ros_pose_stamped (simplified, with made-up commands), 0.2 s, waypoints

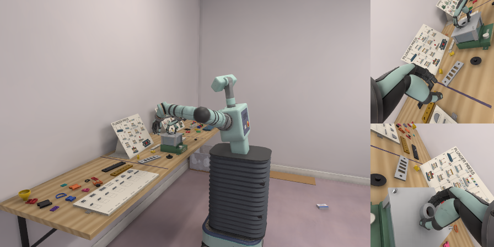R 544 3 149, 1 -1 -100, 84 55 1, 37, tips 13 14 105, 20 65 106, 5 64 106. L 465 388 251, 0 0 -100, -88 48 0, 23, tips 12 -22 105, 20 -57 105, 6 -57 105. Base. Camera -334 1812 687, 38 -90 -22, -92 -39 1
right_pose: {position: {x: 0.5444, y: 0.0032, z: 0.1490}, orientation: {x: 0.476, y: 0.879, z: 0.000, w: 0.007}}
right_gripper: {position: 0.0375}
right_thumb: {thumb_x: 0.0131, thumb_y: 0.0142, thumb_z: 0.1046}
right_index: {index_x: 0.0198, index_y: 0.0645, index_z: 0.1060}
right_middle: {middle_x: 0.0052, middle_y: 0.0639, middle_z: 0.1059}
left_pose: {position: {x: 0.4652, y: 0.3880, z: 0.2510}, orientation: {x: -0.512, y: 0.859, z: -0.002, w: 0.001}}
left_gripper: {position: 0.0227}
left_thumb: {thumb_x: 0.0121, thumb_y: -0.0217, thumb_z: 0.1048}
left_index: {index_x: 0.0197, index_y: -0.0569, index_z: 0.1049}
left_middle: {middle_x: 0.0057, middle_y: -0.0571, middle_z: 0.1051}
base: {forward: 0.0000, left: 0.0000, turn_left: 0.000}

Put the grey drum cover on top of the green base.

right_pose: {position: {x: 0.5444, y: 0.0030, z: 0.1491}, orientation: {x: 0.476, y: 0.879, z: 0.001, w: 0.007}}
right_gripper: {position: 0.0505}
right_thumb: {thumb_x: 0.0131, thumb_y: 0.0082, thumb_z: 0.1046}
right_index: {index_x: 0.0198, index_y: 0.0708, index_z: 0.1059}
right_middle: {middle_x: 0.0052, middle_y: 0.0712, middle_z: 0.1059}
left_pose: {position: {x: 0.4653, y: 0.3878, z: 0.2511}, orientation: {x: -0.511, y: 0.859, z: -0.001, w: 0.001}}
left_gripper: {position: 0.0226}
left_thumb: {thumb_x: 0.0122, thumb_y: -0.0215, thumb_z: 0.1048}
left_middle: {middle_x: 0.0057, middle_y: -0.0570, middle_z: 0.1051}
